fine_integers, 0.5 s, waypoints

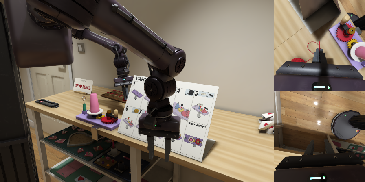R 300 -404 133, 0 0 -100, -75 67 0, 35. L 442 192 115, 2 -26 -97, -98 17 -7, 1. Base. Camera 26 -846 482, 41 87 -28, 90 -43 -2
29994,-40362,13289,-12823,28636,2,3492,44164,19188,11459,19006,-22871,3223,145,0,0,0

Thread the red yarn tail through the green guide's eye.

30015,-40379,13269,-12824,28644,8,3492,40357,18908,13298,21250,-19479,3679,37,0,-11,-1
